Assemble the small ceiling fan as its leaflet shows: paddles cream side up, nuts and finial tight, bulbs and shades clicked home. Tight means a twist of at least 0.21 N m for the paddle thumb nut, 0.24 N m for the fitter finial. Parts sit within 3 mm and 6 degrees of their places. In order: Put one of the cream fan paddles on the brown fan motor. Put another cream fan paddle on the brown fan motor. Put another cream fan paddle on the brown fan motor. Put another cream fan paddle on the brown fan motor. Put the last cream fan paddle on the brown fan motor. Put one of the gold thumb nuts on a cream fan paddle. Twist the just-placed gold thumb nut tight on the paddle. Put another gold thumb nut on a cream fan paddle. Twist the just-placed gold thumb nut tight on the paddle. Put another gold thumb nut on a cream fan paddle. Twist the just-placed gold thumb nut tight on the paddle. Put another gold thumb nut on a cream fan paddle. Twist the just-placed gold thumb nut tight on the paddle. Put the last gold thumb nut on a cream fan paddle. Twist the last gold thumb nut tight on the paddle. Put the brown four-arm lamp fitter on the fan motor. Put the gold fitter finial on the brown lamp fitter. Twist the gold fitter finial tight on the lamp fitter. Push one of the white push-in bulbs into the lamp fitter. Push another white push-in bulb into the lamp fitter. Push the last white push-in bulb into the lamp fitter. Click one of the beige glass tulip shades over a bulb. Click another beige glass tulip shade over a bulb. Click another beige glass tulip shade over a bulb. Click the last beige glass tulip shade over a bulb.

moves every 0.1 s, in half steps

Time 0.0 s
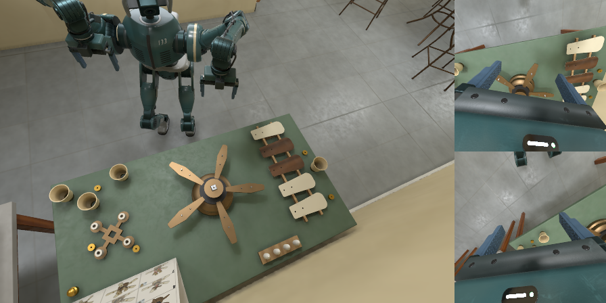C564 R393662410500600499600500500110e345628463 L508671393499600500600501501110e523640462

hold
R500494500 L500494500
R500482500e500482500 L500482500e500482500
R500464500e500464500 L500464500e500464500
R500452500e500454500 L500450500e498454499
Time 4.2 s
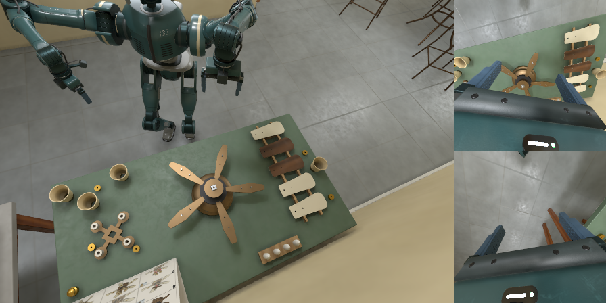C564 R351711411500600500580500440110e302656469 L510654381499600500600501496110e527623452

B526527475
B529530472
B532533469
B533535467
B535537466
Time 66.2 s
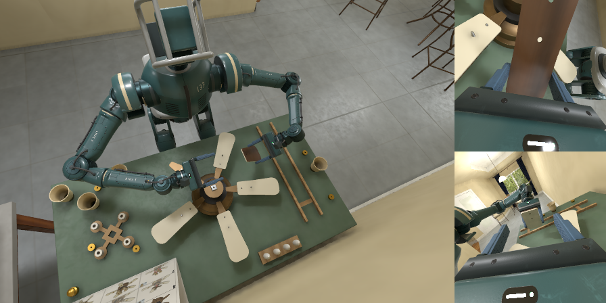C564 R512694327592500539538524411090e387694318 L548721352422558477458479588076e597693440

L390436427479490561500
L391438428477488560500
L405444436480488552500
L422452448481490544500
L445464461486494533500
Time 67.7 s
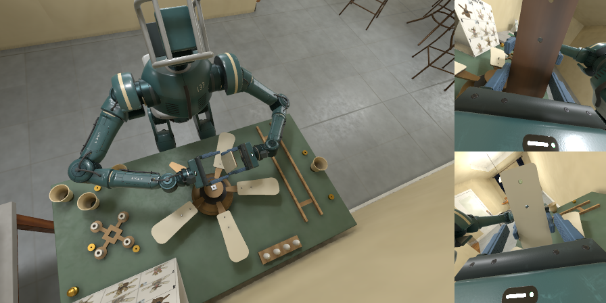C564 R518694330592500539538524411090e391695316 L517702333408499461462474589076e590714425

R542500518
R533500514
R520500509
hold
hold
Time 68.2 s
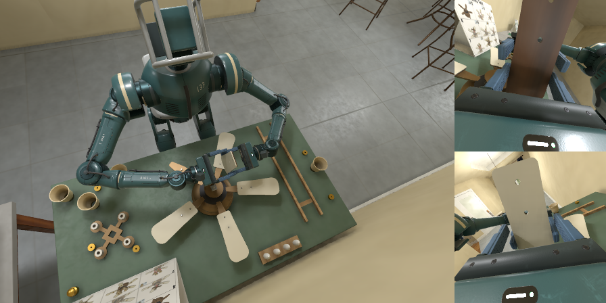C564 R524694332592500540539524411090e398695314 L517702333408499461462474589076e590714425

hold
R500498500498500499460
R500500500498500499460
R500500500500500500460
R500500500502500501460
R500500500500500500460
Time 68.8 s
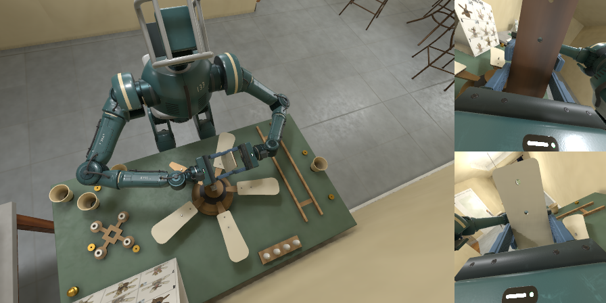C564 R524694332592500540539524411071e398695314 L517702333408499461462473589076e590714425

R500500500500500500490
R500500500500500500490
R500500500500500500490
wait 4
L500500500500500500516
hold
hold
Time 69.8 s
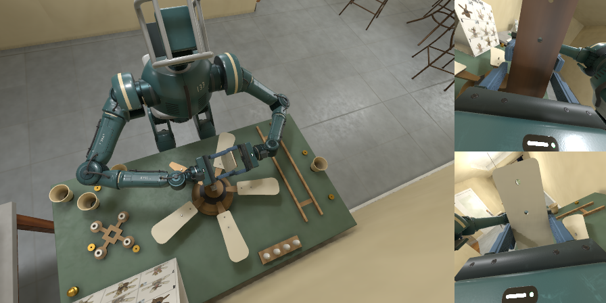C564 R524694332592500540539524411070e398695314 L517702333408499461462474589091e590714425

hold
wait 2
L504500502
L509500504
L518500508
L526502511498500499500
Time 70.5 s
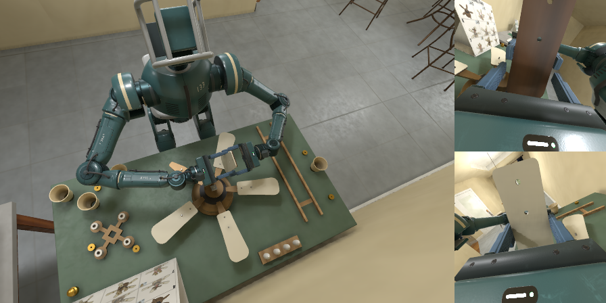C564 R524694332592500540539524411070e398695314 L519702333408499461462474589092e590714427

L539506516496502494500
R498500499 L553512523494502484500
R494500498 L573522528485502468500
R490500498 L590534534478504454500
R485502500498502506500 L608546541473510441500
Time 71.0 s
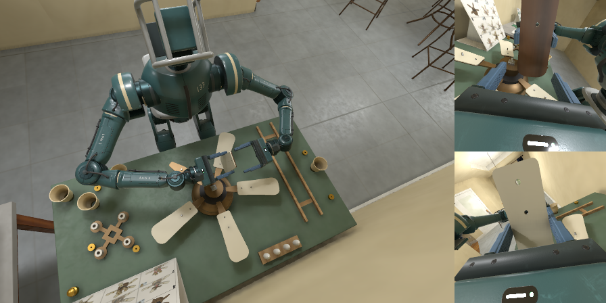C564 R523694332592500540538524411070e397695315 L535707339409515461460492591092e593707435

R479506504495506513500 L618552545470516433460e517444537
R469512513490510524500 L618552545470520431460
R459518520487514536500 L614552544473524434460
R458518522487518540500 L599544538480524444462
R459518520488518538500 L582536532486522455500
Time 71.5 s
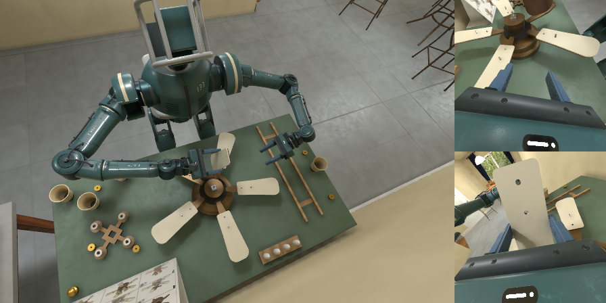C564 R514698336592525529523523406070e390671315 L565720350423554467484533593062e596696443

R461520520491516537500 L569530527488520462500
R461520520491514537500 L566528524490520463500
R458522522491516542500 L572528526490524461500
R451526523491518546500 L579532529491528459500
R449528524491520548500 L584534533490530457500
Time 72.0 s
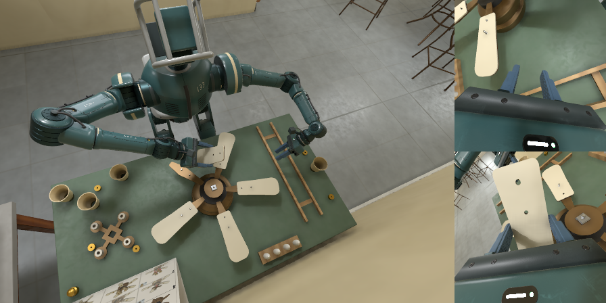C564 R503703342581557513501521402070e397630329 L584728357440576475517543589042e597693443

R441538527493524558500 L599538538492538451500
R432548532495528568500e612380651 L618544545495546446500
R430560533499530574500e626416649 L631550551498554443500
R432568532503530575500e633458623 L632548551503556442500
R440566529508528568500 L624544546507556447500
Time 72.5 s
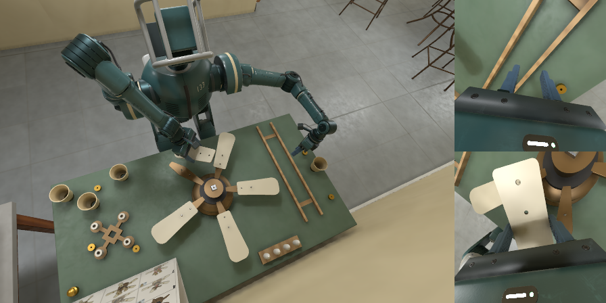C564 R486717349536593496467509406070e426604363 L614740368474596489569526568042e597692443

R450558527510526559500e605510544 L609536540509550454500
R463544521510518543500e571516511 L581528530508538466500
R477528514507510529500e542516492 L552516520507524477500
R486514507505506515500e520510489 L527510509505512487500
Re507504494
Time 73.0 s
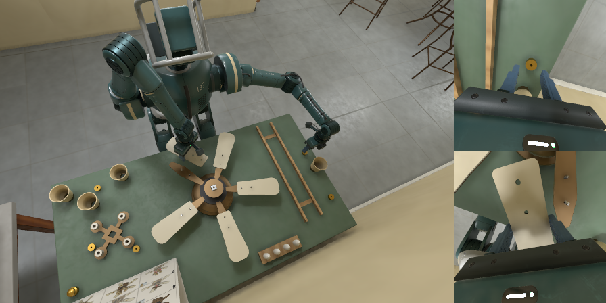C564 R477727354500600500451500413070e443607368 L634746375499600499590501544042e597692442

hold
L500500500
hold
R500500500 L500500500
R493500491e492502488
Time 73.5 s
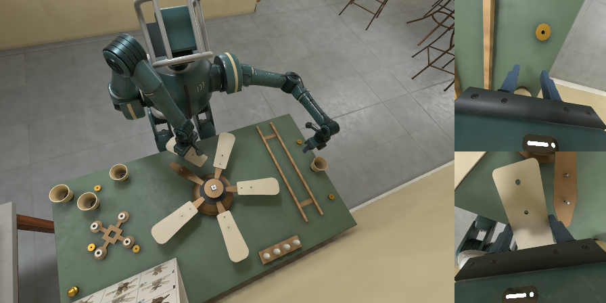C564 R477727354500600500451500413070e443607368 L634746375500600500590500544042e597692442

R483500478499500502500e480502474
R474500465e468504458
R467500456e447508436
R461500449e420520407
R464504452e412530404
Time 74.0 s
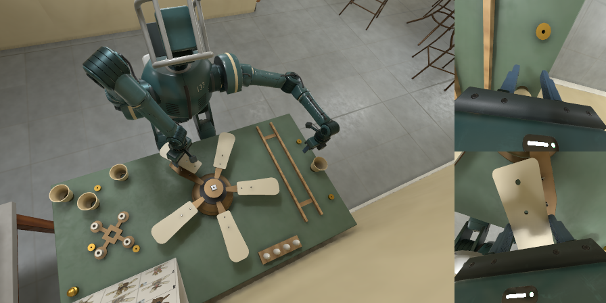C564 R470727345500600500451500413070e431609353 L634746375500600499590500544042e597692442

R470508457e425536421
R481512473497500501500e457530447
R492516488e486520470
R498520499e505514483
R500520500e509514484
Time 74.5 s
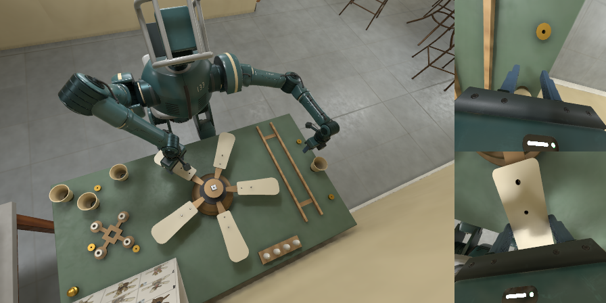C564 R466731338499600499451499413070e421616340 L634746375500600499590500544042e597692442

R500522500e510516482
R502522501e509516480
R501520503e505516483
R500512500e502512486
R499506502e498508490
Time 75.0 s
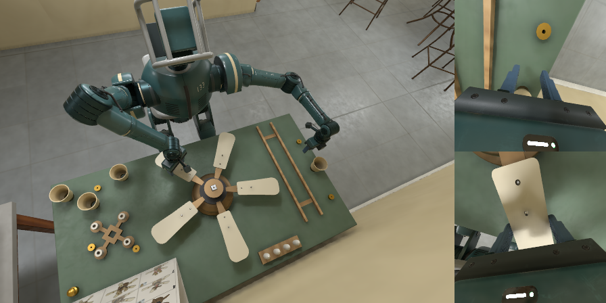C564 R466736338499600499451499413070e423620335 L634746375500600500590500544042e597692442

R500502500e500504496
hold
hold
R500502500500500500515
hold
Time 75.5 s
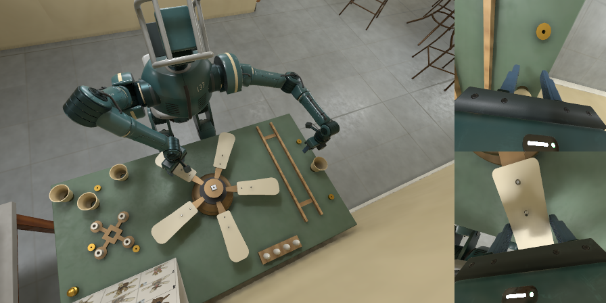C564 R466736338499600499451499413079e422621335 L634746375500600499590500544042e597692442

hold
hold
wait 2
R500496500 L494500515500488500500
R500490500e481504494 L488500534500472500500
R499480502e463508489 L481498559500450500500
